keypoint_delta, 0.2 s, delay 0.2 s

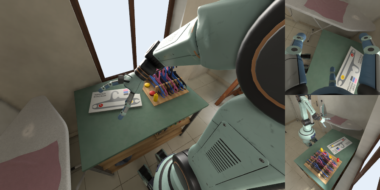R -110 359 273, -66 67 -34, -35 13 93, 142, tips 0 -82 147, 71 41 147, -71 41 147. Base. Camera 705, 0 75 66, 100 0 0

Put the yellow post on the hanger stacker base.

R500531500500499500500499500 B500500500
